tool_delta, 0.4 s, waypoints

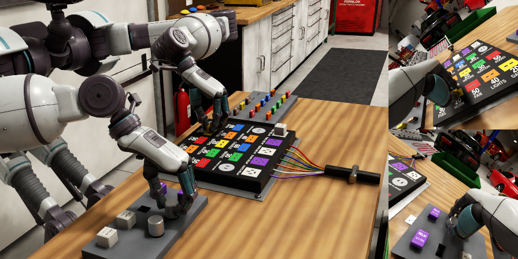R -67 473 738, 2 100 -1, 89 -3 -45, 20, tips 21 38 153, 34 78 154, 8 79 154. L 26 466 1127, 5 100 -2, -90 5 44, 3, tips 22 -46 152, 33 -69 155, 9 -70 154. Base. Camera 525, -2 39 92, 100 4 0

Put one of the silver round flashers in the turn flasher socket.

R535504445500500500485t501515496i499493498m500493498 L498499492500500500502t500502499i500498500m498498500 B500500500
